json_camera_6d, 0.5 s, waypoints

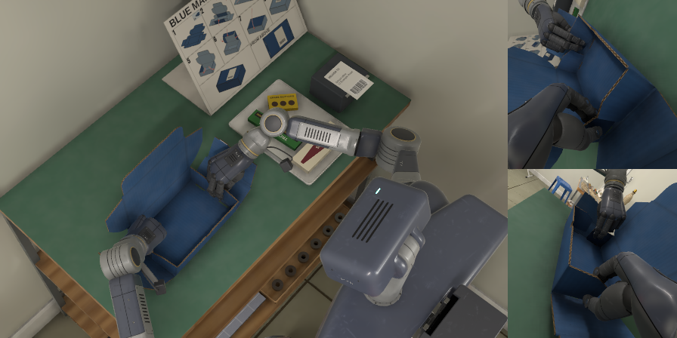R -85 60 1801, -28 61 74, -76 32 -56, 0, tips 16 40 123, 25 51 124, 9 54 125, -10 40 63, -21 39 57. L -262 180 1716, -33 25 91, -64 66 -41, 0, tips 15 -39 124, 23 -53 125, 7 -51 125, -10 -43 56, -22 -42 51. Base. Camera 1604, 2 -52 -85
{"right": {"position": [-0.085, 0.060, 1.801], "rotation": [0.581, 0.723, -0.373, -0.763, 0.325, -0.559], "gripper": 0.000, "thumb": [0.016, 0.040, 0.123], "index": [0.025, 0.051, 0.124], "middle": [0.009, 0.054, 0.125], "ring": [-0.010, 0.040, 0.063], "little": [-0.021, 0.039, 0.057]}, "left": {"position": [-0.262, 0.180, 1.716], "rotation": [0.698, 0.713, 0.060, -0.635, 0.656, -0.407], "gripper": 0.000, "thumb": [0.015, -0.039, 0.124], "index": [0.023, -0.053, 0.125], "middle": [0.007, -0.051, 0.125], "ring": [-0.010, -0.043, 0.056], "little": [-0.022, -0.042, 0.051]}, "base": [0.000, 0.000, 0.000]}

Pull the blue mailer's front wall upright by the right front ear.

{"right": {"position": [-0.090, 0.067, 1.814], "rotation": [0.597, 0.686, -0.417, -0.763, 0.325, -0.558], "gripper": 0.000, "thumb": [0.019, 0.066, 0.111], "index": [0.021, 0.039, 0.119], "middle": [0.005, 0.038, 0.116], "ring": [-0.010, 0.040, 0.058], "little": [-0.021, 0.040, 0.053]}, "left": {"position": [-0.262, 0.182, 1.719], "rotation": [0.700, 0.713, 0.052, -0.636, 0.655, -0.408], "gripper": 0.000, "thumb": [0.020, -0.055, 0.118], "index": [0.021, -0.047, 0.122], "middle": [0.006, -0.044, 0.121], "ring": [-0.010, -0.043, 0.056], "little": [-0.021, -0.041, 0.052]}, "base": [0.000, 0.000, 0.000]}
